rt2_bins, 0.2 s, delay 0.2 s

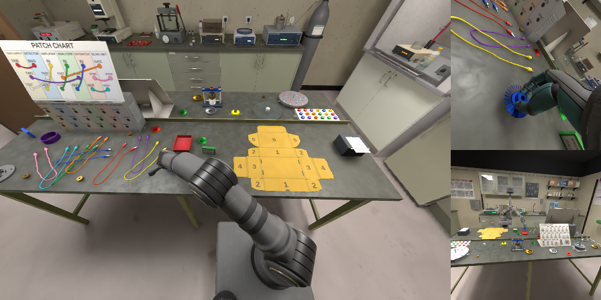R 454 447 45, 5 3 -100, 89 45 6, 17, tips 13 25 104, 18 54 105, 3 55 105. Base. Head 0 50. Camera 17 161 688, 64 0 -77, 0 -100 0

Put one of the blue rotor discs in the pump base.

0 131 93 141 128 129 123 249 128 129 128 128 127 128 128 127 128 128 128 128 128 128
